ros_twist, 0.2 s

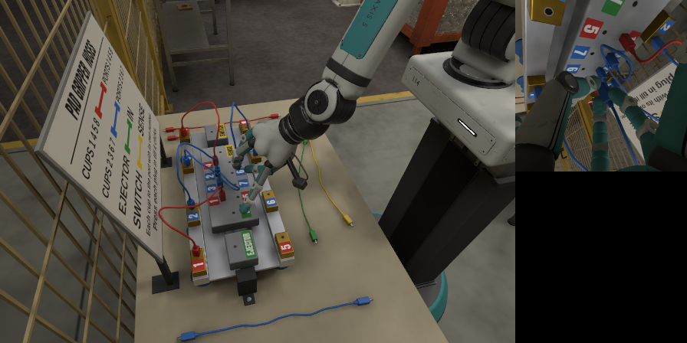R 609 31 167, 55 -31 -77, 67 -39 63, 16, tips 0 -14 147, 113 -37 129, 11 12 147, -11 12 148, -112 -36 130. Base. Camera 696 521 668, -16 -67 -73, -97 22 1

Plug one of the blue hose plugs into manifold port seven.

twist: {linear: {x: 0.028, y: -0.001, z: -0.106}, angular: {x: 0.01, y: -0.09, z: -0.03}}
gripper: {position: 0.018}
thumb: {thumb_x: 0.000, thumb_y: 0.000, thumb_z: 0.000}
index: {index_x: 0.000, index_y: 0.000, index_z: 0.000}
middle: {middle_x: -0.003, middle_y: -0.003, middle_z: -0.006}
ring: {ring_x: 0.005, ring_y: 0.000, ring_z: -0.002}
little: {little_x: 0.000, little_y: 0.000, little_z: 0.000}
cmd_vel: {linear: {x: 0.000, y: 0.000}, angular: {z: 0.00}}
